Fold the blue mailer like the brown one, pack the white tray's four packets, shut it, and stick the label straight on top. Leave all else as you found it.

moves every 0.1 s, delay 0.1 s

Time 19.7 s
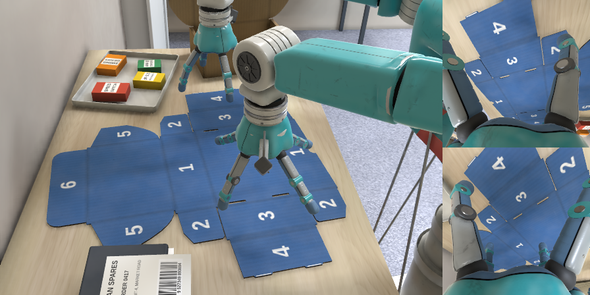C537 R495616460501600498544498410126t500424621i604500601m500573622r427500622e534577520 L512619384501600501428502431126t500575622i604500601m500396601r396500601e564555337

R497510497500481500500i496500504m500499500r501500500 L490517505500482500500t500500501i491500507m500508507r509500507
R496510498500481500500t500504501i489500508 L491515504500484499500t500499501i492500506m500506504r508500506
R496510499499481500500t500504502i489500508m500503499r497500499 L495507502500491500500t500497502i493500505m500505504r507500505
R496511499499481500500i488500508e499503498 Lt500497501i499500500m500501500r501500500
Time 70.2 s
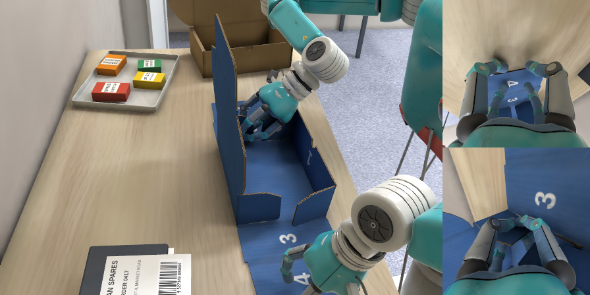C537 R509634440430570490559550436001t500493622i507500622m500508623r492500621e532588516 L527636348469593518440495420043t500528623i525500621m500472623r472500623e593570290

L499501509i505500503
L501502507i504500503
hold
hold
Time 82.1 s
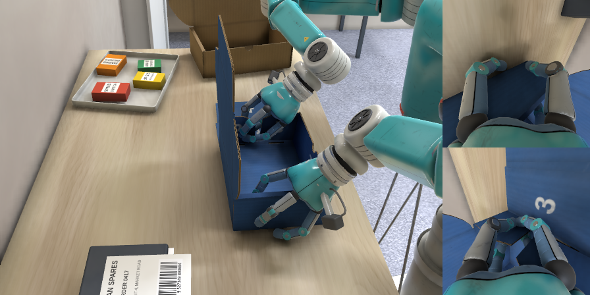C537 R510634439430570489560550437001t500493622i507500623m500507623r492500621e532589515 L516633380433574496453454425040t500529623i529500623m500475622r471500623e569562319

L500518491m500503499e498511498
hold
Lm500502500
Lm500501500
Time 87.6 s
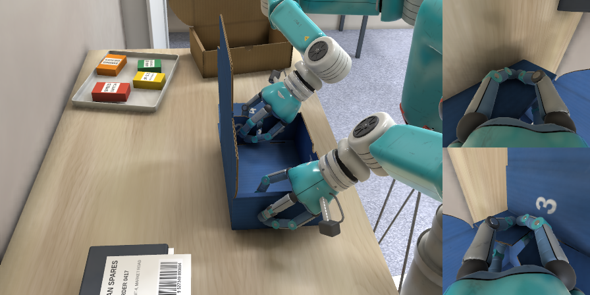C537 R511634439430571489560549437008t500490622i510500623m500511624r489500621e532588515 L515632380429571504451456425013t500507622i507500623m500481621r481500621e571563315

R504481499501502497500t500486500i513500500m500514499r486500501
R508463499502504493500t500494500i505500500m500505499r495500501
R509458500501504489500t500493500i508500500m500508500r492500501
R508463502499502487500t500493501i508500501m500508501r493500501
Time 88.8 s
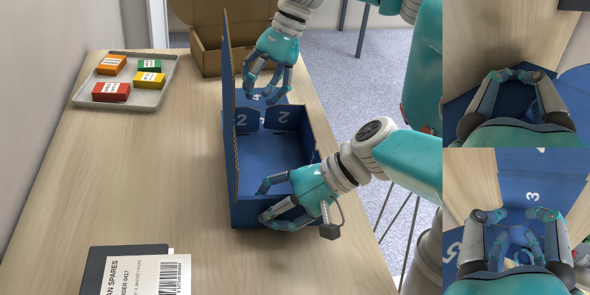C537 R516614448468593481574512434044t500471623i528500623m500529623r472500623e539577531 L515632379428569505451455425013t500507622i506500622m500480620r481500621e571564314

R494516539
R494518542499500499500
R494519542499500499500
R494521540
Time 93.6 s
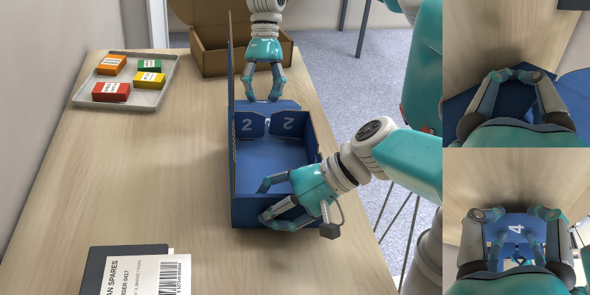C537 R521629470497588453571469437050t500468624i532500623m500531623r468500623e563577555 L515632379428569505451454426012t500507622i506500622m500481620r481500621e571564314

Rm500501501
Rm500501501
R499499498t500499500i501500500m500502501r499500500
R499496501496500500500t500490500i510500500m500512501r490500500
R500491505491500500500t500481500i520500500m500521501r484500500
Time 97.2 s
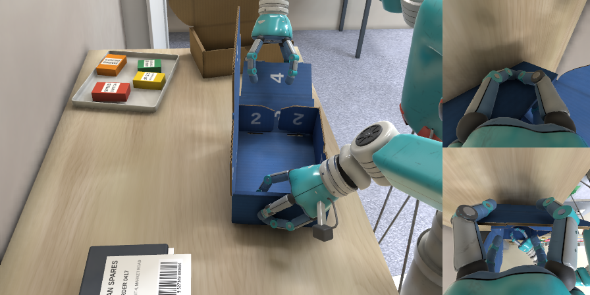C537 R522611455496586450570467437082t500452623i548500623m500548623r453500623e552575546 L515633381429569513444455430011t500506622i506500622m500481620r482500621e572564313

R498492474509500500500
R498494473508500500500
R499496474508500500500e476493467
R499498483505500500500
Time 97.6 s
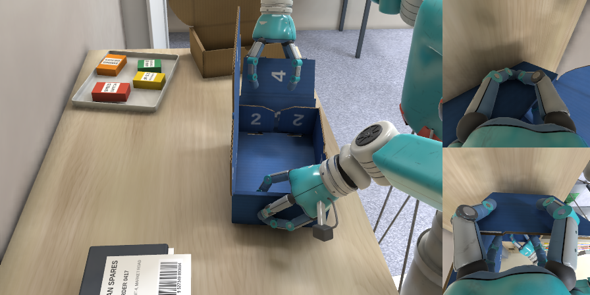C537 R522608444496592462570475433083t500452623i548500623m500548623r453500623e540573532 L515633381429569512444455430011t500506622i506500622m500481620r482500621e572564313

hold
hold
hold
Rt500502500
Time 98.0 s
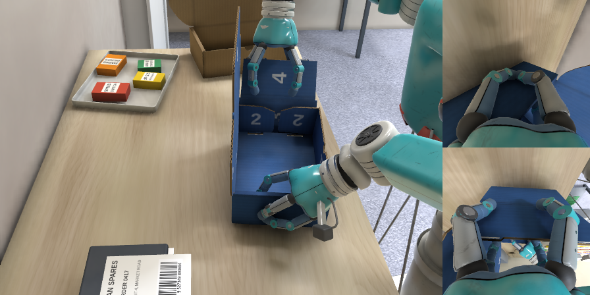C537 R522608442496593464570477432083t500452623i548500623m500548623r453500623e539573530 L515633381429569513444455430011t500506622i506500622m500481620r482500621e572564313

R499498499t500501500i495500500m500495500r505500500 L500513500499500504500
R499493497502500499500t500499500 L501509501498498503500
R498489495503499499500t500499500i495500500 L502506502497495503500
R495490495501496500500t500501500i498500500m500499500r501500500 L503505502497493504500
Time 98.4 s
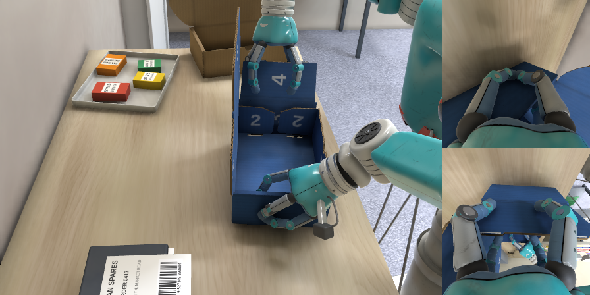C537 R521605440497594467570478432079t500451623i545500623m500543623r457500623e538571528 L516633381429570507447453429011t500506622i506500622m500482620r481500621e571564314

R492494495500493500500t500510499i488500498m500489498r511500498 L504505503497491503500
R488498491498492500500t500518498i477500495m500478495r522500495 L505506504496489503500
R488501486497492500500t500520496i473500492m500473492r527500492 L505506504496489503500
R490504483497492500500t500496500i505500501m500506501r493500501 L505506504497490503500
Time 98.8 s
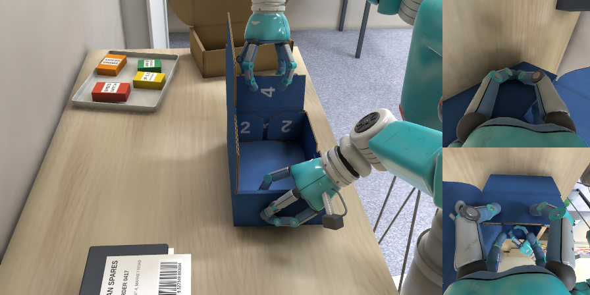C537 R517604437501593464577477441046t500467621i528500620m500526620r475500620e536573524 L517632381428570496456450426011t500506622i506500622m500482620r481500621e568565320

R493507482496493500500t500493502i515500504r485500504 L504507504497492503500
R496509484496495500500i521500504 L503509503498494503500
R499506492t500498501i514500502r492500501
Ri509500501
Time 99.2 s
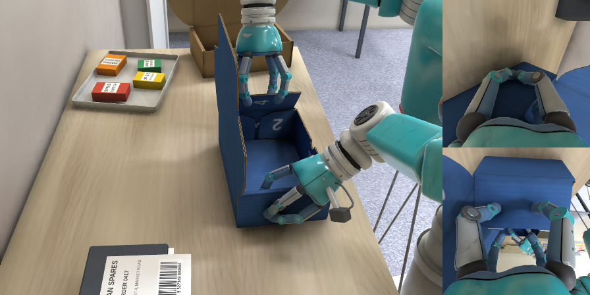C537 R515607430504592460582474448067t500460623i544500623m500539623r461500623e533576519 L518632382429569491460449423011t500506622i506500622m500482620r481500621e567566322

R500498502i502500500 L500499500500500500500
Ri496500499
Ri494500499
hold
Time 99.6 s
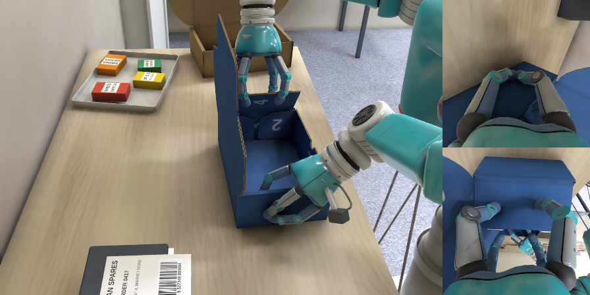C537 R515607431503592460581475448068t500459623i544500623m500540623r460500623e533576520 L517632382430571492459451423011t500506622i506500622m500481620r482500621e567565321

Ri497500500
R501501498i497500500 L501502502498498503500
R501505494i496500500 L502508504497496505500
R501509492498499499500 L503511504497495505500
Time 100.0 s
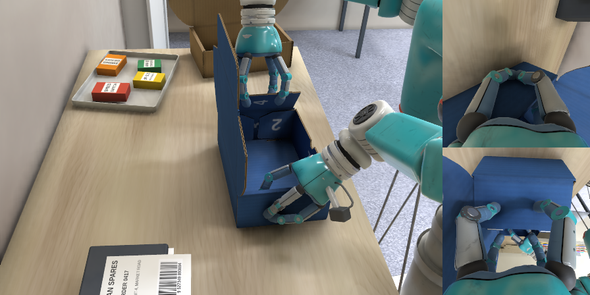C537 R515608430503592460582475448068t500459623i543500623m500540623r460500623e533576519 L518632382428569490461448424011t500506622i506500622m500481620r482500621e566566323

R501514492i496500500 L502512503
R501514494498500499500i496500500 L502512503
hold
R500502499
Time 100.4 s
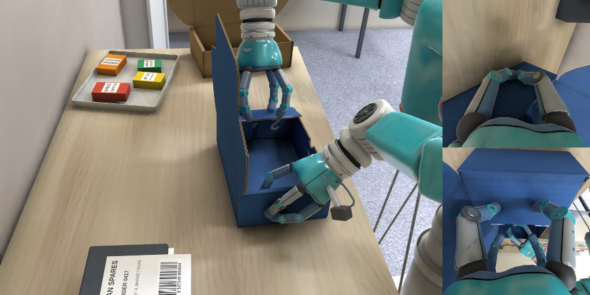C537 R516612427505591458582472449068t500459623i540500623m500540623r460500623e532580518 L518632382429570489462449423011t500506622i506500622m500481620r482500621e566566323

L502511502497497505500
hold
Ri498500501
R500501505499501500500i499500501 L501511502
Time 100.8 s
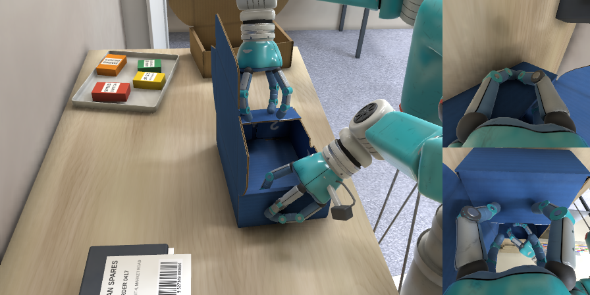C537 R516612427505591458582472449068t500459623i540500623m500540623r460500623e532580518 L518632382429569489462449423011t500506622i506500622m500481620r482500621e566566323

R501504515498503500500
R501506522
R499504523500501500500i504500501
R497504521502501501500
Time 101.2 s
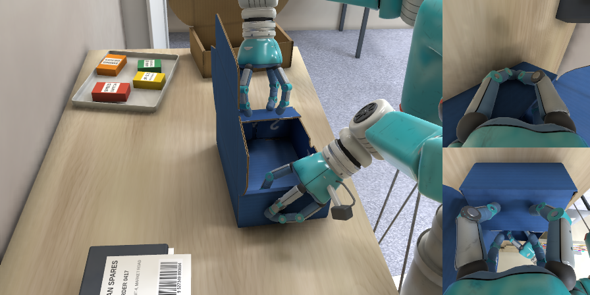C537 R516614434504590457580472447068t500459623i536500623m500540623r459500623e536581525 L518632382429569489462449423011t500506622i506500622m500481620r482500621e566566323

R495506518502501503500i506500501
R494509512502501506500i503500500
R494514504504502508500i501500499
R494518499506502509500t500501500i499500499m500498501r501500500
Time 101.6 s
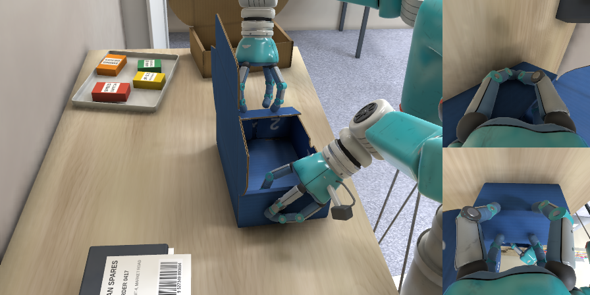C537 R514618439496592461581480445070t500459623i541500624m500542623r459500623e538581529 L518632382429569489462449423011t500506622i506500622m500481620r482500621e566566323

R494518498508502510500
R495516498511502510500t500504500i497500500m500495500r503500500
R496515498513502509500t500503500m500495500
R497514499514503510500t500505500i495500500m500495500r505500500
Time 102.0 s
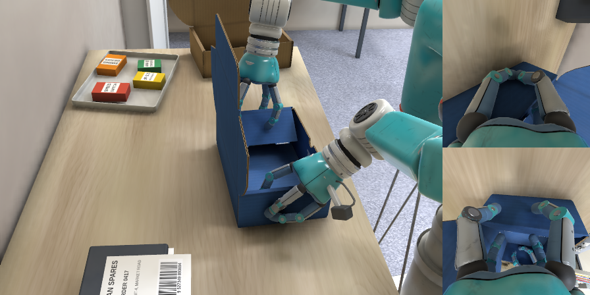C537 R512625439482595475581500441066t500462623i538500623m500541623r461500623e535581523 L518632382429569489462449423011t500506622i506500622m500481620r482500621e566566323

R497513500512503512500t500505500i495500500m500495500r505500500e492496482
R495511502509502515500t500506500i495500500m500488500r505500500
R493507504505502516500t500506500i495500500m500489500r505500500
R492503506502502517500i495500500m500501500r505500500
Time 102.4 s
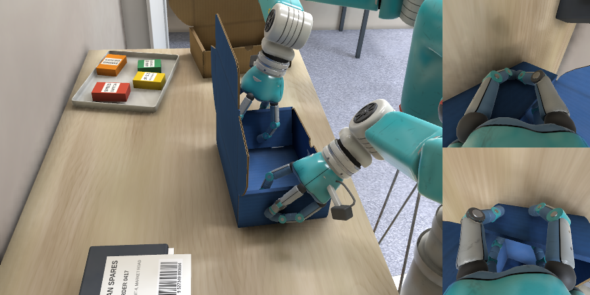C537 R509630439461592489576525439054t500468623i533500623m500536624r467500623e533581518 L518632382429569489462449423011t500506622i506500622m500481620r482500621e566567323

R493501508502501518500t500503499i496500499m500497499r504500499
R495499507500500517500t500506498i490500497m500490497r510500497
R499499503497498513500t500507497i490500496m500485496r510500496
R501501502495497509500t500506498i491500497m500482496r509500497
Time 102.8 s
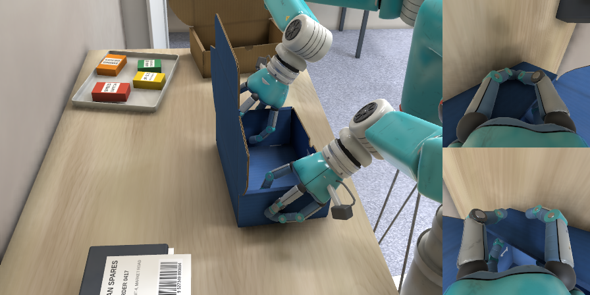C537 R507630441441580488568541439049t500475622i524500621m500537623r474500621e533582520 L518632383429569489462449423011t500506622i506500622m500481620r482500621e566567324

R502502503494496507500t500507498i491500497m500481495r510500497
R502502504495497505500t500507498i492500498m500482495r509500497
R500502504t500507498i492500498m500482495r510500497
Ri493500498m500482494r509500497
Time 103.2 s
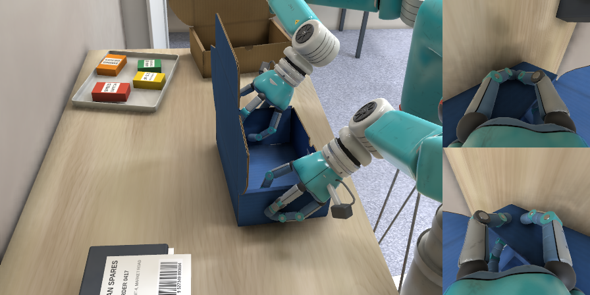C537 R508630441436574479567541439036t500482620i518500619m500531622r480500620e535584524 L518632383429569489462449423011t500506622i506500622m500481620r482500621e566567324

R498502504501500500500t500504499i491500497m500481494r511500496
Rt500505498i490500496m500479493r512500495
Rt500506497i489500495m500478492r513500494
Rt500506497i488500494m500477491r514500493
Rt500507497i486500493m500476490r516500493
Rt500507496i485500492m500474489r517500491
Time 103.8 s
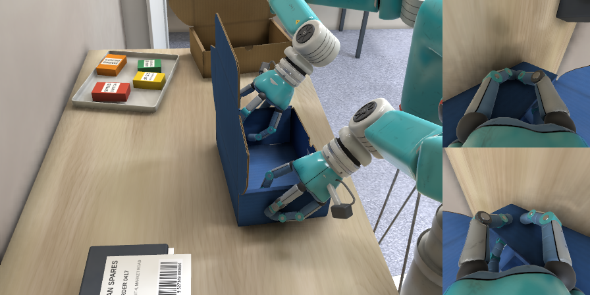C537 R508630441436573479567541439034t500483620i518500619m500530622r480500620e535584524 L518632383429569489462449423011t500506622i506500622m500481620r482500621e566567324

Rt500508495
Rt500509495i484500491m500473488r518500490
Ri483500491m500472487r519500490
Rt500510495i482500490m500470486r521500489
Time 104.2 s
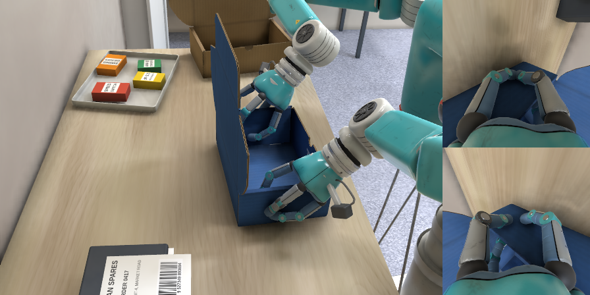C537 R508630441436573479567541439033t500483619i518500619m500530622r480500620e535584524 L518632383429569489462449423011t500506622i506500622m500481620r482500621e566567324

R498501504t500511494i481500489m500469485r522500488
R498500504t500512493i479500488m500469484r523500487
R498499504t500512493i479500487m500468483r523500486
Rt500512492i478500486r524500485
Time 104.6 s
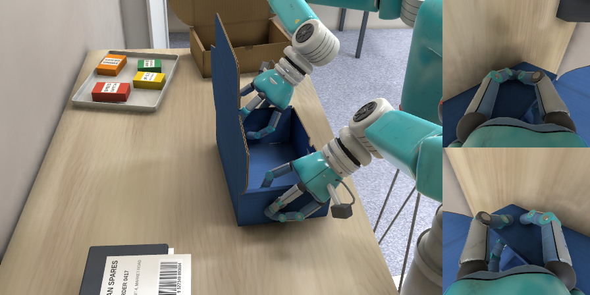C537 R508630441436574479567541439024t500485619i516500619m500522620r483500619e536584525 L518632383429569489462449423011t500506622i506500622m500481620r481500621e566567324

R499498503t500512493i478500486m500474485
Rt500511493i479500486m500480488
Rt500514493i476500484m500480489r524500485
Rt500514492i475500483m500479488r525500484
Rt500515491i474500481m500478487r526500482
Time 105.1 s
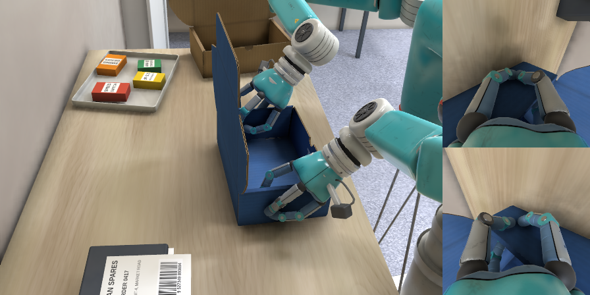C537 R508630442436574480567542439011t500489618i513500619m500513618r487500619e536584525 L518632383429569489462449423011t500506622i506500622m500481620r481500621e566567324

Rt500516490i473499479m500477485r527499480
R500501501500500501500t500511493i479499485m500484490r521499486
R500504502499500502500t500507496i484499490m500489494r516499490
R501507502499500503500t500505498i487499493m500493497r513499493
R501511502500500503500t500503499i490499495m500496499r510499495
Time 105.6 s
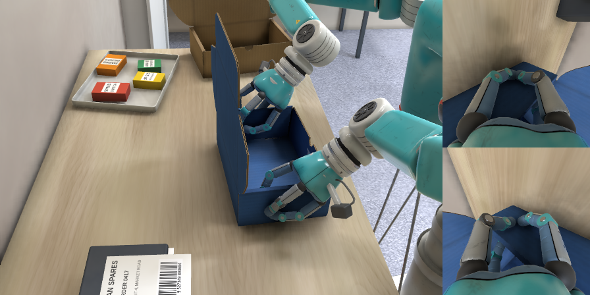C537 R508630442433572479566543439012t500489618i513500619m500514618r486500619e536585525 L518632383429569489462449423011t500506622i506500622m500481620r481500621e566567324

R501514502500500503500t500502499i493499496m500497499r509499495
R502516502500500502500t500501499i495500498m500496498r507500496
R501515502500500501500t500499500i497500499m500496498r507500497
R501513502m500497498r506500497
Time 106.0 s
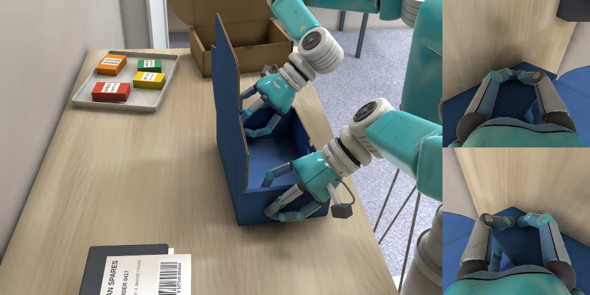C537 R508631442429567479563547438013t500488619i512500618m500515619r485500620e536587525 L518632383429569489462449423011t500506622i506500622m500481620r482500621e565567324

Ri498500499m500498499
Ri498500500r505500498
Rm500499500
hold
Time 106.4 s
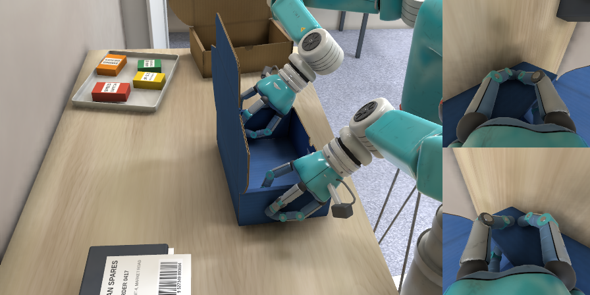C537 R508632442430568479564546438015t500487619i513500619m500515619r485500620e536587525 L518632383429569489462449423011t500506622i506500622m500481620r481500621e565567324

hold
R500510502
R500511502t500500501
R500512502r504500498
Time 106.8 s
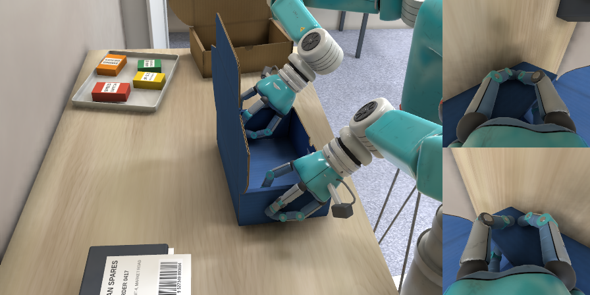C537 R508632442430569479564546438015t500487619i513500619m500515619r485500620e536587525 L518632383429569489462449423011t500506622i506500622m500481620r482500621e565567324

R500513503i498500499
R500515503
R500511502501501502500t500500499 L500509499497498504500
R501503500503504501500 L500505501498499504500
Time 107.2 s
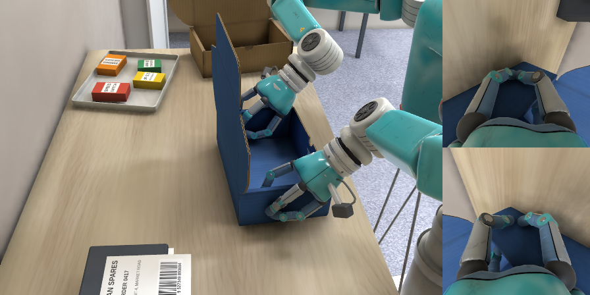C537 R509633442431570480564545438016t500486620i513500619m500515619r484500620e536587525 L518632383429570489462449423011t500506622i506500622m500481620r482500621e565567324

R501499494504505502500 L501503496499499504500
R502498484 L502503486e503500493
R502499476 L503503478e506500488
R502500473 L502503475e508502483
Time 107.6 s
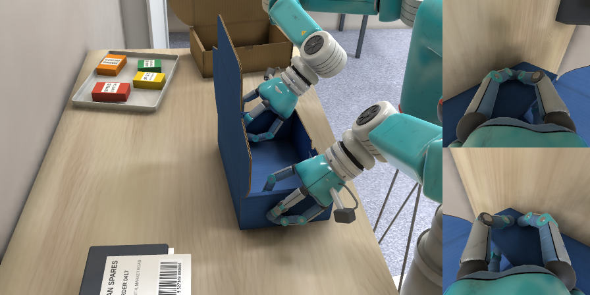C537 R509632437430569483562547438016t500486619i512500619m500516619r484500620e533588517 L519632378429569489462449423011t500506622i506500622m500481620r482500621e568565319

R502500479t500499501i501500500m500499500r503500499 L502503481t500492495i488500492m500509496r510500495e506502488
R501499488t500493502i507500502m500505501r497500501 L501502490499499503500t500501500i499500500m500501500r501500500
R500498495t500487504i513500504m500510503r490500503 L500501498t500502500i501500500m500499500r499500500
R500497498t500487503i515500504m500512503r488500503 L500500500t500502500i503500500m500497500r497500500
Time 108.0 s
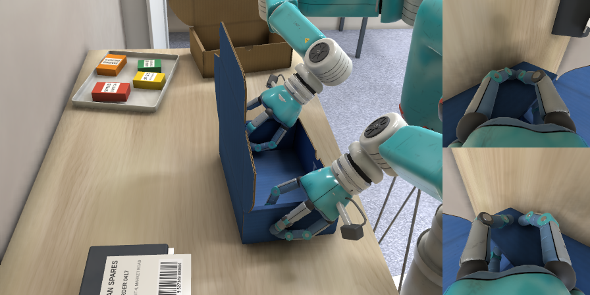C537 R509632432430569483562548438031t500478622i520500621m500522621r479500622e531589512 L519632373429569489462449423016t500509623i508500623m500480621r480500621e570564315

Rt500491502r488500503 L500500500t500503500i503500500m500497500r496500500
Rr494500501 Lt500512500i513500500m500491501r491500501
Lt500521500i521500500m500482502r482500501
Lt500517500i517500500m500485502r486500501
